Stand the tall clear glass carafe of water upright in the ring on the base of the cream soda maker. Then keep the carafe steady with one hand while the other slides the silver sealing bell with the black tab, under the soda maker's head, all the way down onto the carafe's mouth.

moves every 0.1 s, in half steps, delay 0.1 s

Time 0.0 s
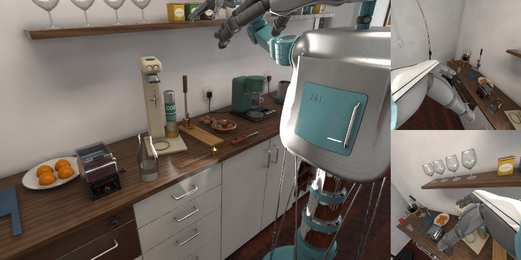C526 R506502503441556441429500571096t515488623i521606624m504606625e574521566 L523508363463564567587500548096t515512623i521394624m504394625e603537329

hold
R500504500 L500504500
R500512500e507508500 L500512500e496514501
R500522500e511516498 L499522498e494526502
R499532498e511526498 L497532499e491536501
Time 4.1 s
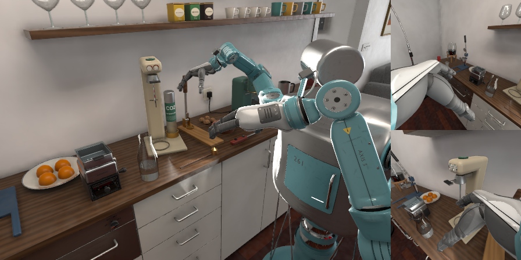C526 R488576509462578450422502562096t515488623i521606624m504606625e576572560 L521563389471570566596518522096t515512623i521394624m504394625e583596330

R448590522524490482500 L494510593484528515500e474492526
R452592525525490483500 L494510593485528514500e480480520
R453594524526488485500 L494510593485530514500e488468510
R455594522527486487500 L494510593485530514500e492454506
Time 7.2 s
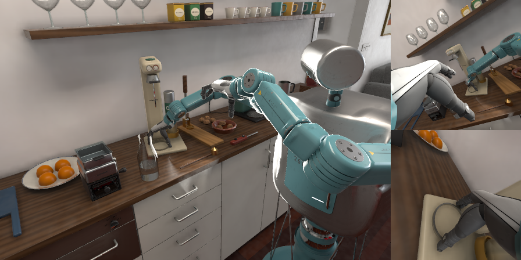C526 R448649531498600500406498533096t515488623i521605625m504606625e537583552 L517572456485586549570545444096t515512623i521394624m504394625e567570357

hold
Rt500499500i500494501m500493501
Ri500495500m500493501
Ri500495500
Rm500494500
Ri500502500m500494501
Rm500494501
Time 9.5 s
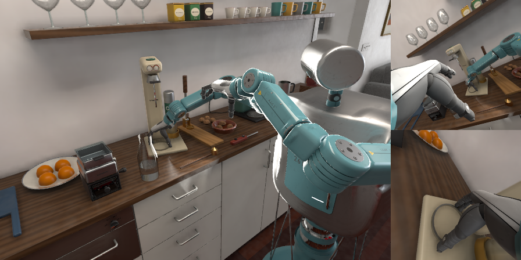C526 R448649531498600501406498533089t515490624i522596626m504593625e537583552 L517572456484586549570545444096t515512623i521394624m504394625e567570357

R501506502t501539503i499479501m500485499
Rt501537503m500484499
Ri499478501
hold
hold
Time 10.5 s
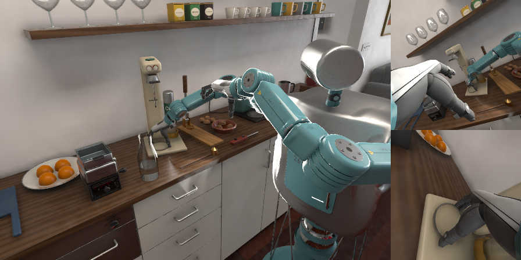C526 R450648529497600502403497524081t514499626i520594626m500596626e539581552 L517572457484586549570545444096t515512623i521394624m504394625e567570357

R518514447497474495500t502530501i500482501
R520514444497472495500
R521512441496472493500t502530500i501480501m505480499
R520512439494470494500
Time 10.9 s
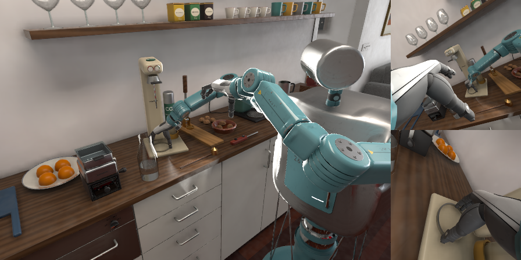C526 R453648523497600503401496510081t514502626i518595626m498600625e540580553 L517572457485586549570544444096t515512623i521394624m504394625e567570357

R520512439494470494500
R520512439496470493500
R519512442496472493500
R520512454496478493500
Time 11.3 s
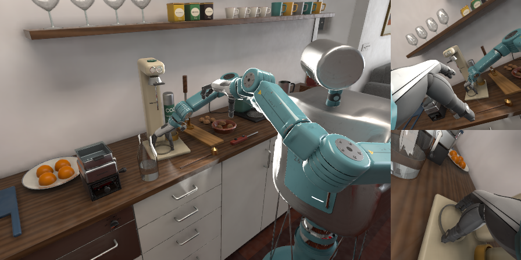C526 R455648516496600502400497495080t508503626i517595626m500600625e540580553 L517572457485586549570544444096t515512623i521394624m504394625e567570357

R517514460496482493500
R512514475m503479499
hold
Ri501494500
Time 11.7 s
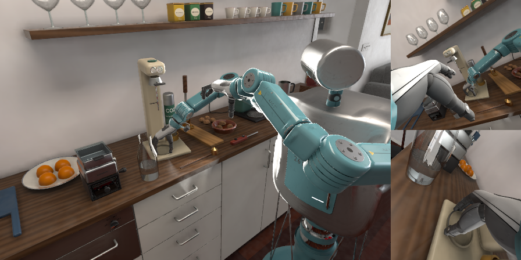C526 R457648509498600500401498485050t513520627i520578627m504593625e540580553 L517572456485586549570545444096t515512623i521394624m504394625e567570357

hold
Rt503509499
R506504501t502502500i500502500m500489500
R504494502t502490499i500510499m500495500
R503488505t501481497i501515498m500499500
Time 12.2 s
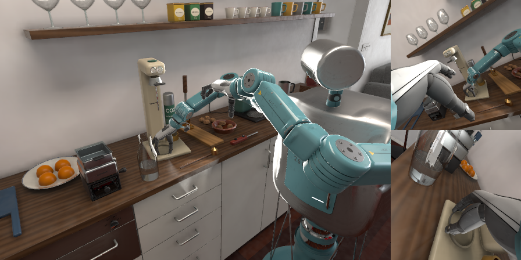C526 R457648509498600500401498485049t515521627i520578627m504593625e540580553 L517572456485586549570545444096t515512623i521394624m504394625e567570357

R503482508t500481497
R502486506
R499496503500500500500
R498500501
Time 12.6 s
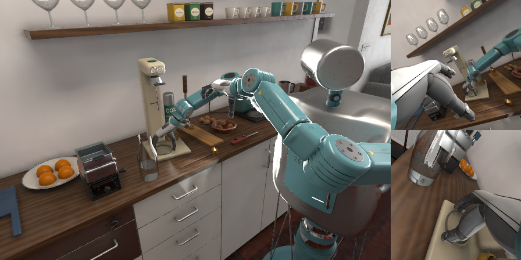C526 R457645511499600500401499485075t515502624i521592625m504592625e541579553 L517572457485586549570545444096t515512623i521394624m504394625e567570357

hold
Rt500505500i500497500m500497500
R498500504t500510500i500492500m500492500
R496500508t500514500i500488500m500488500
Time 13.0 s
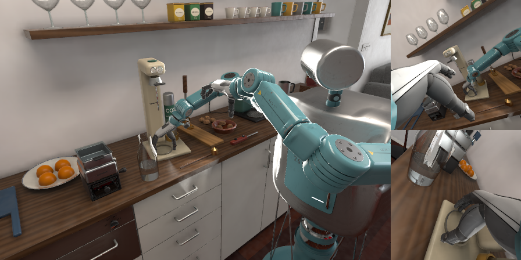C526 R457645511499600500401499485064t515508624i521587625m504587625e541579553 L517572457485586549570545444096t515512623i521394624m504394625e567570357

R493500512t500506500i500489500m500488500
R491500515t501508500i500496500m500498500
R489500517t500500501i500499500m500499500
R490500518t500502500i500498500m500499500
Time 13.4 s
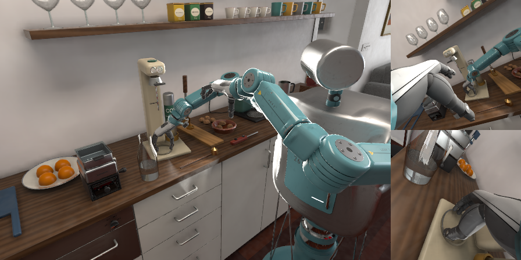C526 R455645514499600500401499485051t515515625i521580625m504581625e541579553 L517572457485586549570545444096t515512623i521394624m504394625e567570357

R492502517t501512498i500489499m500493499
R493502514t500502500i500498500m500498500
R494504509t500506500i500496500m500497500
R496508505t499495501i500504501m500501501
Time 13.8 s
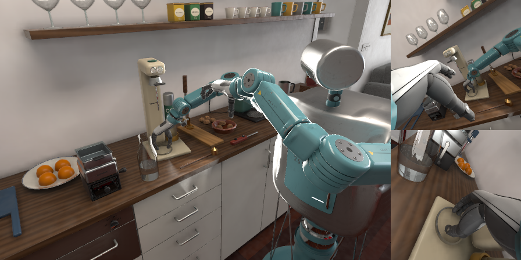C526 R454645517499600500401499485041t515520624i521575625m504577625e541579553 L517572457485586549570545444096t515512623i521394624m504394625e567570357

R499510503i500503500m500501500
R499512503i500503500
R500512500
R500512500
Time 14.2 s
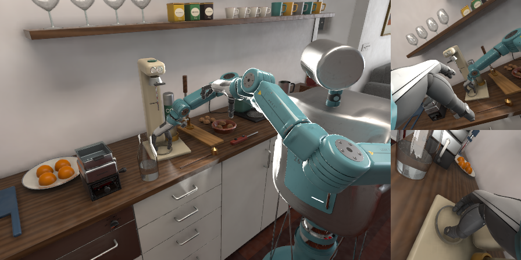C526 R454648517499600500401499485046t515517625i521577626m504578625e540579553 L517572457485586549570545444096t515512623i521394624m504394625e567570357

hold
R500502500
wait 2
R501502497t500507500i500494500m500495500
R501502494t500512500i500488500m500489500
R502502492t501513500i500487500m500488500
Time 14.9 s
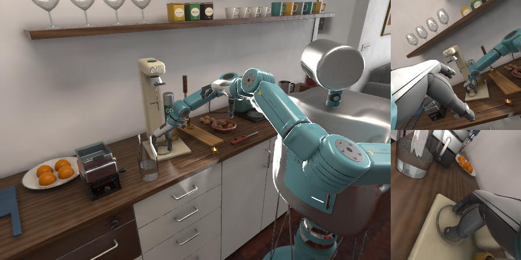C526 R454648517499600500401499485041t514519625i521574626m504575625e540580553 L517572457485586549570545444096t515512623i521394624m504394625e567570357

R502502489t501511500i500492500m500488500
R504502488t501505500i500494500m500495500
R503502486t501500500i500498500m499500500
R503504486t501507498i500493498m500498499
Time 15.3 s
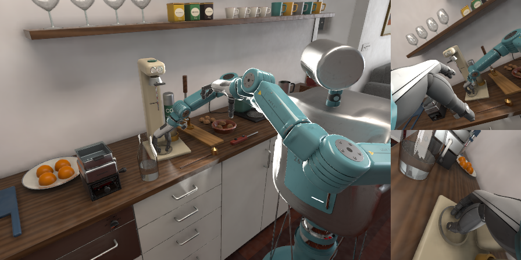C526 R454648515499600500401499485018t515530625i521562626m504563625e540580553 L517572457485586549570545444096t515512623i521394624m504394625e567570357

R504504488t502514495i499490496m500495498
R507504486t502518494i499489496m500493498
R512504482t501512496m500496499
R518502481t500505499i500497500
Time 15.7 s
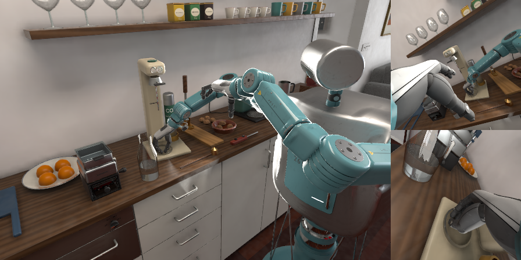C526 R456649512499600500401499485000t516543620i520554622m504558623e539580553 L517572457485586549570545444096t515512623i521394624m504394625e567570357

R522500478t499489504i501508503m500504502
R525502469i501508503e504504502
R528504462t500487504i501508502e504506502
R529504457t502486504i502507502
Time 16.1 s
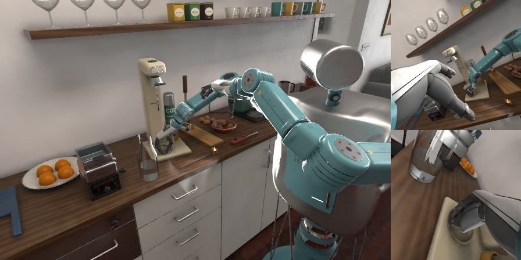C526 R460648509498600501401498487003t513542621i520560625m504561625e541580554 L517572457485586549570544444096t515512623i521394624m504394625e567571357

R529506457t503484504
R527508461t504482504
R523508466t505480505
Rt505478505i503505501
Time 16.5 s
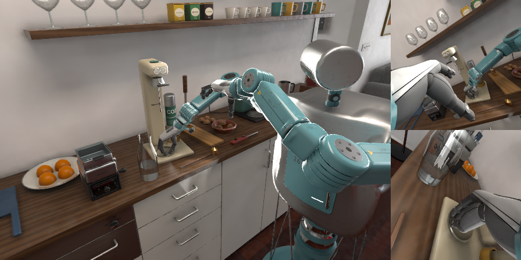C526 R463648505498600501401498487005t512541621i520561625m504562625e542579554 L517572457485586549570544444096t515512623i521394624m504394625e567571357

Rt506477505i503506501
R507512488t506478504
Rt505480503
R507512493t505480503
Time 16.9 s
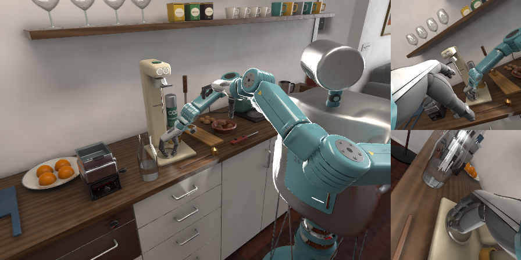C526 R464648503498600500401498486011t515535624i522561625m504562625e542579554 L517572457485586549570545444096t515512623i521394624m504394625e567571357

R513512487t505479503
R521512481
R527512475t506478503i500506502
R531514470t506477503
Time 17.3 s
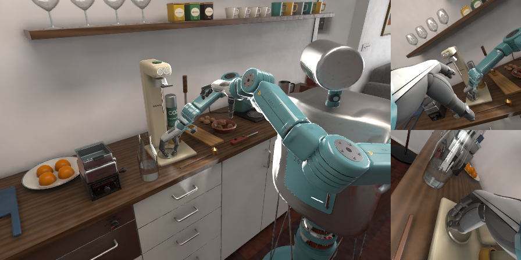C526 R465648503498600501401498486011t514535623i522561625m504562625e542579554 L517572457485586549570544444096t515512623i521394624m504394625e567571357

R531514467
R532514465t508476503
R532514465t510475503
R532514465t511474503
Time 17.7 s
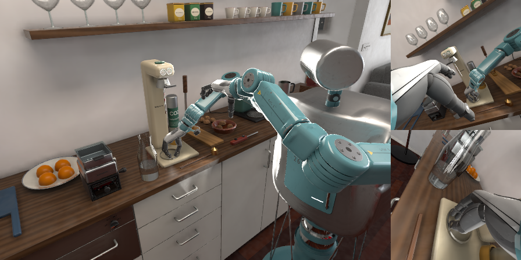C526 R469648499497600501401498486011t512535623i521561626m504562625e542579554 L517572457485586549570544444096t515512623i521394624m504394625e567571357

R530514469t512474503
R528514470t513474504i502506501
R521514474t514475503
Rt507493502i501500500m500499500
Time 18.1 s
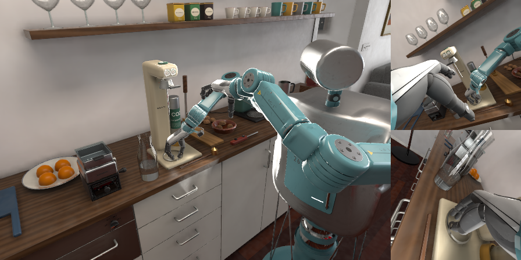C526 R472647496498600501401498486015t511532624i521562626m504562625e542579554 L517572457485586549570544444096t515512623i521394624m504394625e567571357

Rt505503499i500495498m500498499
Rt504507498i499494498m500497499
Rt504506499
R508508487t505505499i500497499
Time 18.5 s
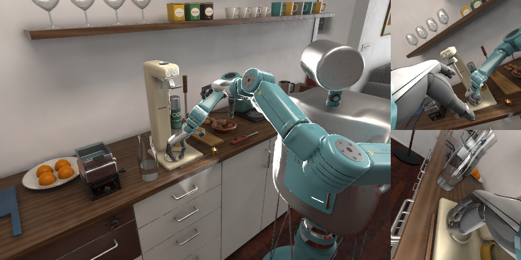C526 R473648495499600501401499486007t511537622i521557624m504559624e542579554 L517572457485586549570545444096t515512623i521394624m504394625e567571357

R508506487
R503500493t504500501
R495492503t504497501i500500501
R493478507t503495502i500502501m500501500
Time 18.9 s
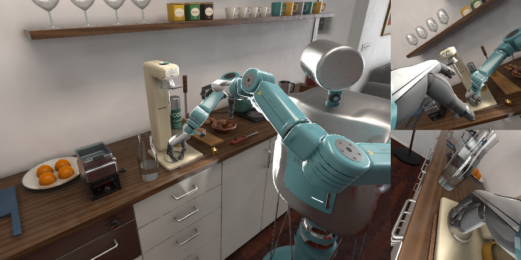C526 R474648495499600500401499485002t513541621i521556623m504559624e542579554 L517572457485586549570545444096t515512623i521394624m504394625e567571357

R496468508t501492503i500506502m500503501
R499476503
Rt500496501
R500500500
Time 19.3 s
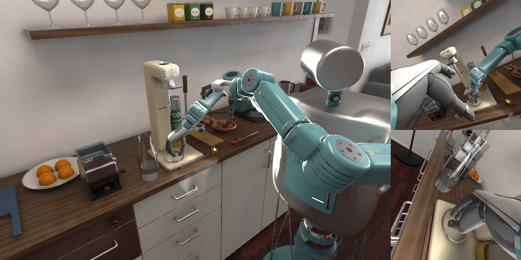C526 R473643496499600500401499485013t515533624i521561625m504561625e543578554 L517572457485586549570545444096t515512623i521394624m504394625e567571357

hold
R500498500t500497500i500502500m500502500
R504488495496498498500t500492500i500508500m500508500
R510480486491498497500t500487500i500513500m500513500
R523482470481496493500t500483500i500516500m500516500
